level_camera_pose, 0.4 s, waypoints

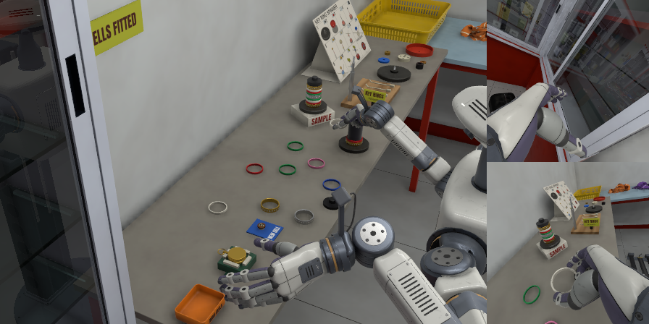R 329 990 1775, -65 67 36, 47 -1 88, 37, tips 17 11 125, 15 82 126, 6 44 69, -10 41 61, -22 40 55. L -4 695 754, -82 31 47, 50 0 87, 96, tips 15 12 123, 21 -106 124, 4 -106 125, -13 -107 122, -28 -104 102. Base. Camera 1127, 0 54 84, 100 1 0
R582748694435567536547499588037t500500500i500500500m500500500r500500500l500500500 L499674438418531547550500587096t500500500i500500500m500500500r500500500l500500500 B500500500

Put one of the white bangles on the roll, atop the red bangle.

R598746707437567540553499585022t499504500i500497500m500500499
